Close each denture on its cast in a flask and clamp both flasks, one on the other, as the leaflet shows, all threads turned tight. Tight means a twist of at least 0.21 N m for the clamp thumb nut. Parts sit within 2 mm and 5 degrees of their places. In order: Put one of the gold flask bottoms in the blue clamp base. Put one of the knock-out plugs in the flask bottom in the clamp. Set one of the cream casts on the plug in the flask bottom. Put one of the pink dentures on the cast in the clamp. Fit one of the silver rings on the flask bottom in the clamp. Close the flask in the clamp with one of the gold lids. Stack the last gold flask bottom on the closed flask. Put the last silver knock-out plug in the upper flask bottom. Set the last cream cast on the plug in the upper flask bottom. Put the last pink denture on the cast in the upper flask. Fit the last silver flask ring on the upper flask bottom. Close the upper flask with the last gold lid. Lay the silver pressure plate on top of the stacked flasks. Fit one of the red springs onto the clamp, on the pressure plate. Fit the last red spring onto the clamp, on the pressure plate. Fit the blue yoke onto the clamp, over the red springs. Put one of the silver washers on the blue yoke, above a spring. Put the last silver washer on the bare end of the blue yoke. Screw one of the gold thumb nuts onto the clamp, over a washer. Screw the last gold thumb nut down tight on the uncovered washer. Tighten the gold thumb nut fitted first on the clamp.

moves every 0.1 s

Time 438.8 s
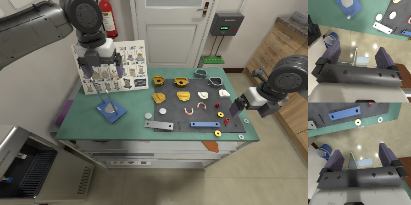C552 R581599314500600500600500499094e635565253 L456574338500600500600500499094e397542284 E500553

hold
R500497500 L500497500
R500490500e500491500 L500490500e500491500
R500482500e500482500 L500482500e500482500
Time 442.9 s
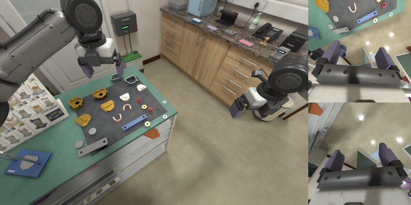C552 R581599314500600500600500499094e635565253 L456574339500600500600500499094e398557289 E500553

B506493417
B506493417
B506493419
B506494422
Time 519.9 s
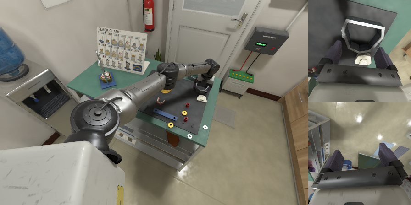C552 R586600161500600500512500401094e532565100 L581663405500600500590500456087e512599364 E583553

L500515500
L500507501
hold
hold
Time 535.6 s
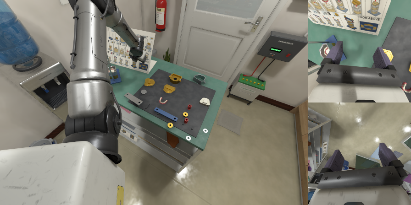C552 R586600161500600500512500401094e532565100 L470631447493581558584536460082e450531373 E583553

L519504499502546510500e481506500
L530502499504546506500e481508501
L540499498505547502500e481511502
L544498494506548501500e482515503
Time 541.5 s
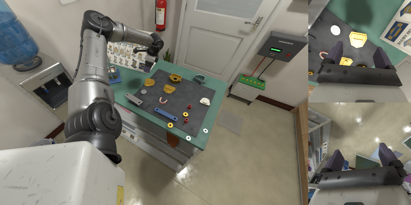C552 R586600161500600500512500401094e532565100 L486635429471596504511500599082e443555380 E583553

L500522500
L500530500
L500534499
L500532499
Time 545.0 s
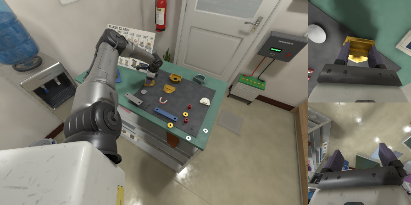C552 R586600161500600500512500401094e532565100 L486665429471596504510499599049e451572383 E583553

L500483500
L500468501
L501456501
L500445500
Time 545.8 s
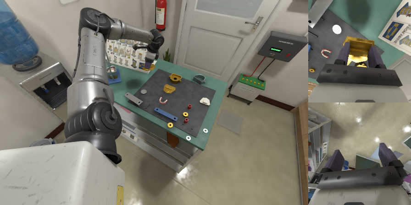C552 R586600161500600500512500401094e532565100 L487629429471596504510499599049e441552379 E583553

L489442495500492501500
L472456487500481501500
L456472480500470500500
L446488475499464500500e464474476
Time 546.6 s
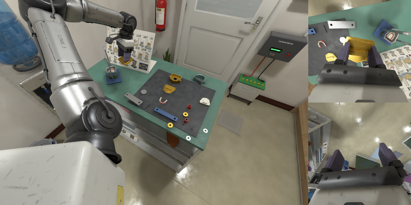C552 R586600161500600500512500401094e532565100 L451607412478596480432500574049e417531361 E583553

L444508474500461500500
L445508475500461500500e470493471
L446507478500461500500e471497472
L448508481500460500500
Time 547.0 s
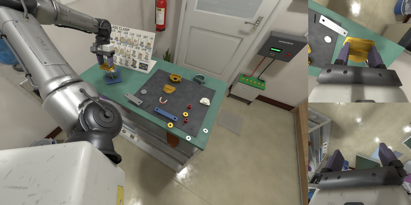C552 R586600161500600500512500401094e532565100 L430610403491596472405500530049e404527349 E583553

L450509485500460500500
L454510490500461500500
L458511495500461500500e489503489
L462512501500460500500e495503497
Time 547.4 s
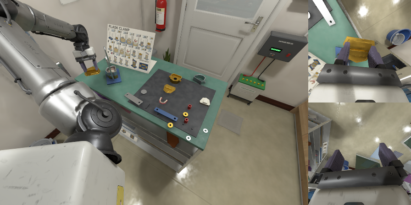C552 R586600161500600500512500401094e532565100 L407616397511596473407500463049e396528341 E583553

L467513508500460500500e495508501
L473514517500461501500e495515506
L479516525500461501500
L489519537500461501500
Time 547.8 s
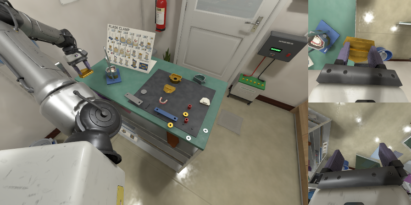C552 R586600161500600500512500401094e532565100 L394622404525595483444500417049e394534343 E583553

L498521548501461500500
L506522555501463500500
L510522557500466501500
L515521555500469501500
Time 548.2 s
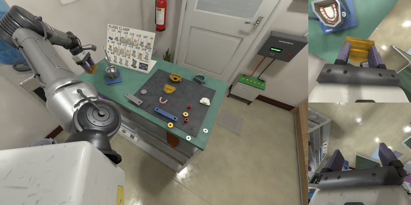C552 R586600161500600500512500401094e532565100 L395630423530595497491500400049e400548358 E583553

L520520551501473500500
L526519542501479500500
L533516533501486501500
L538514524501493501500
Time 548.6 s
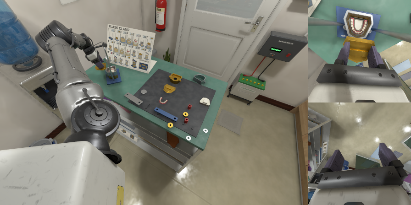C552 R586600161500600500512500401094e532565100 L406639444528596509529500404049e412559369 E583553

L538512516
L526511509
L513510504
L504506502
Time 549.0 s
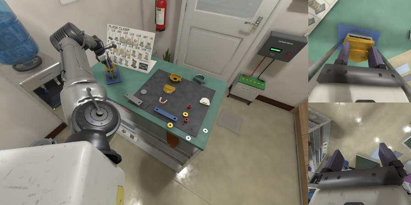C552 R586600161500600500512500401094e532565100 L417645449528596510531501405049e418562373 E583553

hold
hold
hold
hold
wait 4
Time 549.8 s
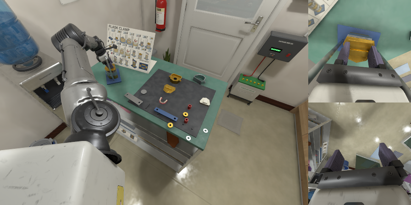C552 R586600161500600500512500401094e532565100 L418645449528596510531501405049e418563373 E583553

L501501501
L501504501
L501506501
L500507500
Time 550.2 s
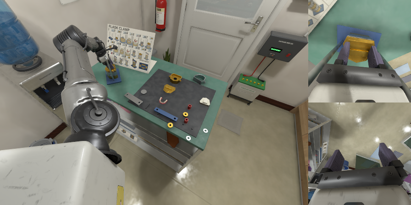C552 R586600161500600500512500401094e532565100 L418647449528596510531501405049e419564374 E583553

L500507500
L500505500
hold
L500500500499500500500
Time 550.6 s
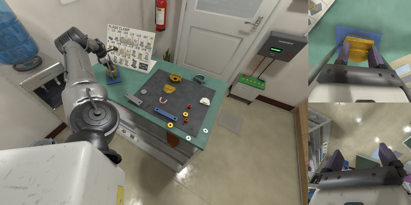C552 R586600161500600500512500401094e532565100 L418649449528596509531500405049e419566374 E583553

L500500500
hold
hold
L500500500500500500510
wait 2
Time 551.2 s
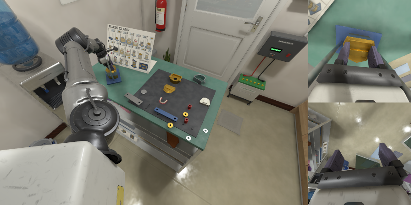C552 R586600161500600500512500401094e532565100 L418649449528596509531500405051e419567374 E583553

hold
hold
hold
L499493500
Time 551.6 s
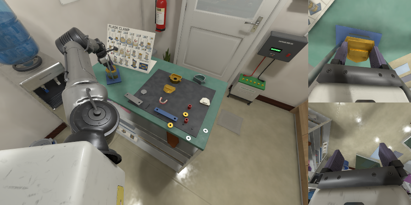C552 R586600161500600500512500401094e532565100 L418649449528596509531500405059e419567374 E583553

L495487499
L482485494
L469486489500501500500
L462487481500505500500e474492484
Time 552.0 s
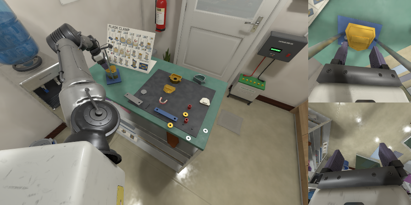C552 R586600161500600500512500401094e532565100 L411643447528596509530500405059e415562372 E583553

L463489474500511500520e472490481
L469490464500520501500
L476490454500529502500
L483490449500536502500
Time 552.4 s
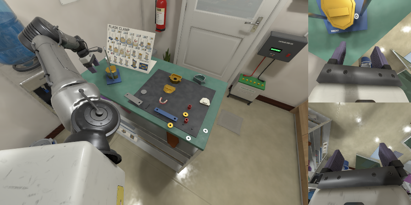C552 R586600161500600500512500401094e532565100 L397639432528596501502501400067e403555362 E583553

L488491447500539502500
L492493449500540502500
L495494451500541502500
L501495458500541502500
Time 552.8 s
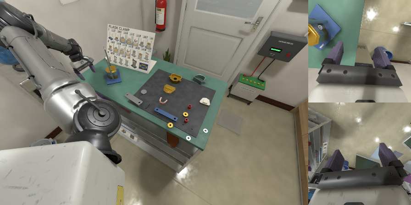C552 R586600161500600500512500401094e532565100 L393635407519597486439500420079e396542351 E583553

L508496466500541501500e494482482
L515497475501541501500
L520499481501540501500e508483497
L524500486501540501500e515482505
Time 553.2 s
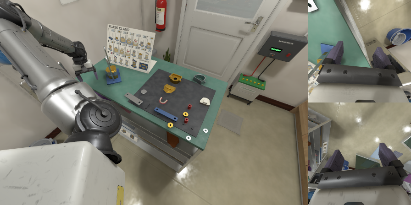C552 R586600161500600500512500401094e532565100 L400634397506598480405500470079e396534346 E583553

L529501491502540500500e514486506
L532501496502540500500e512491506
L535502499502540500500
L538503503502540499500
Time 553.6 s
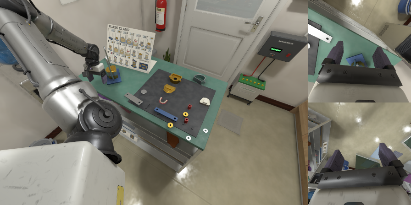C552 R586600161500600500512500401094e532565100 L414635395494598483405500530079e402529349 E583553

L541504506501540499500
L543504509501539499500
L546504511502539498500e512508516
L548505513502540498500e512511517
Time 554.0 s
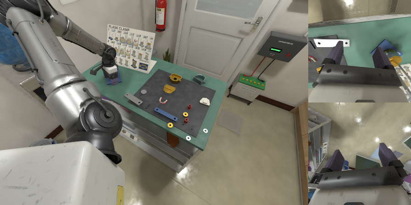C552 R586600161500600500512500401094e532565100 L433637399488599491439500579079e408531355 E583553

L549505515501540498500e514514519
L550505516501540498500
L550505516501540497500
L550506515500540497500
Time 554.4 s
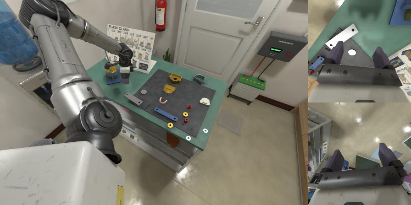C552 R586600161500600500512500401094e532565100 L455639406488599499495500600079e415537364 E583553

L550506515500539498500
L550505515500539498500
L551505515499540498500e519525518
L551505515499540498500e520528518
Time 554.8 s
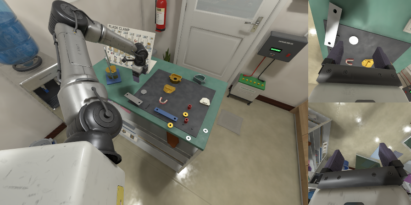C552 R586600161500600500512500401094e532565100 L477641413492600504553501585079e424547372 E583553

L551505514499540498500
L551505514499540498500
L550506514498540498500
L550505514498540499500
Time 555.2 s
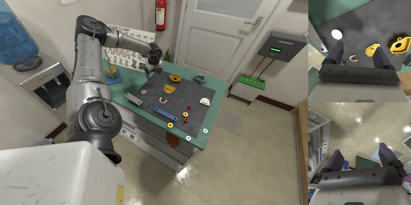C552 R586600161500600500512500401094e532565100 L497643418497600505588500547079e435559379 E583553

L550505514498540499500
L550506514498540499500
L548507513499539500500
L544510512499536500500
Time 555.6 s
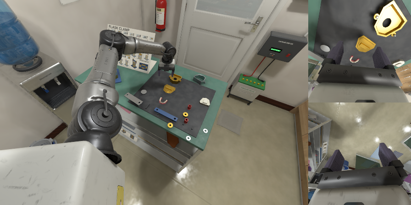C552 R586600161500600500512500401094e532565100 L521646424500600502598500482079e452572383 E583553

L540513511499533500500
L533519510499527500500
L525524508500520501500
L514523504500511501500
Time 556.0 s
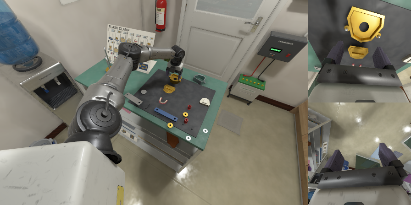C552 R586600161500600500512500401094e532565100 L534655428500600499586500448079e468585383 E583553

L504518501500504500500
L499510501
hold
hold
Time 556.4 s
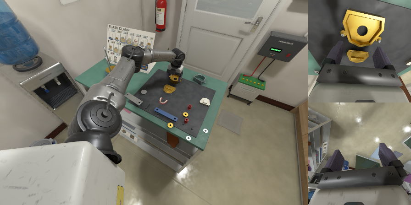C552 R586600161500600500512500401094e532565100 L534658428500600499585500447079e471588382 E583553

hold
hold
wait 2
L500505500
L499512499
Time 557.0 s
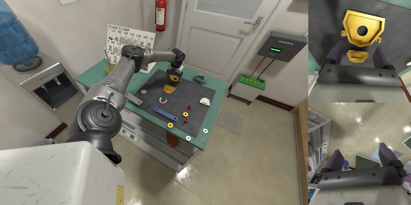C552 R586600161500600500512500401094e532565100 L534659428500600500585500447079e471588382 E583553

L499519498
L500522499
L500519499
L500514500501499500500
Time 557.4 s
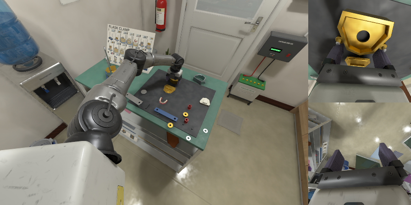C552 R586600161500600500512500401094e532565100 L534667428500600499585500447079e474592381 E583553

hold
L500502500500500500500
hold
L500500500500500500460
L500500500500500500460
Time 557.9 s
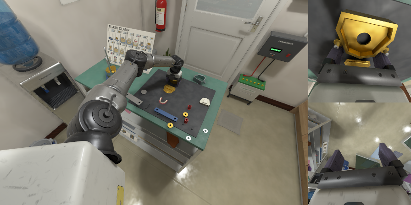C552 R586600161500600500512500401094e532565100 L534669428500600500585500448079e474592381 E583553

L500500500500500500460
hold
L500500500500500500460
L500500500500500500460
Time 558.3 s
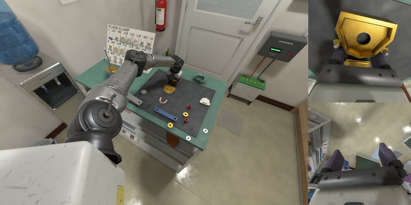C552 R586600161500600500512500401094e532565100 L534669428500600500585500448066e474592381 E583553

L500500500500500500490
L500500500500500500490
L500500500500500500490
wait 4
L500493500
L499484500500499500500
L492472499500493500500
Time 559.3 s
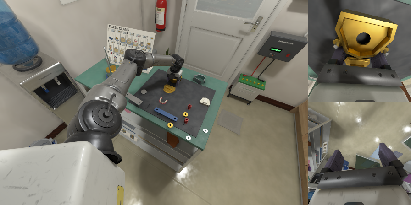C552 R586600161500600500512500401094e532565100 L534667427500600500585500448066e473591381 E583553

L483463497500485500500
L472465494500474500500
L463473491500466500500
L458480489500462500500
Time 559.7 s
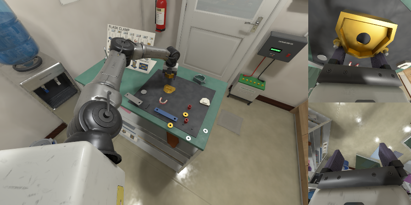C552 R586600161500600500512500401094e532565100 L525654425500600500597500474066e458578384 E583553

L457485489500461499500e460466497
L456487489499459499500e462468494
L455487488499458500500e463469491
L454488488500458500500
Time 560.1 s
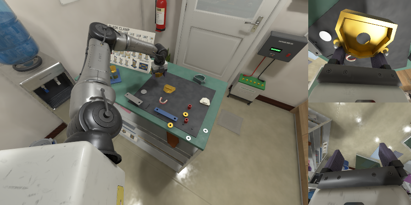C552 R586600161500600500512500401094e532565100 L504647420500600500592500540066e442564381 E583553

L455488488500459500500
L455488489499459500500
L455488489500459500500
L455488489500459500500e473473482
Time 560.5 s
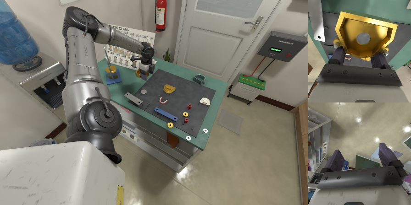C552 R586600161500600500512500401094e532565100 L484642415500600500551500586066e429550375 E583553

L455488489500459500500
L455488489500459500500
L455488489499459501500
L455488488499459501500
